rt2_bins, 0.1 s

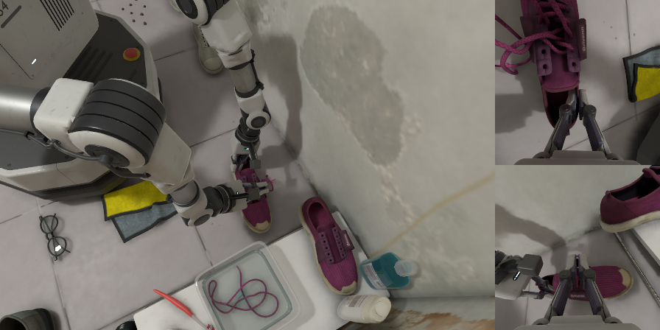R 636 -71 163, 57 61 -54, 53 -78 -33, 3. L 541 6 66, -10 -35 -93, -85 -46 26, 3. Camera 648 -360 947, -8 40 -91, 95 32 5

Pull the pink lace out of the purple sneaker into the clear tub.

0 128 128 129 128 128 128 240 128 128 128 128 128 128 254
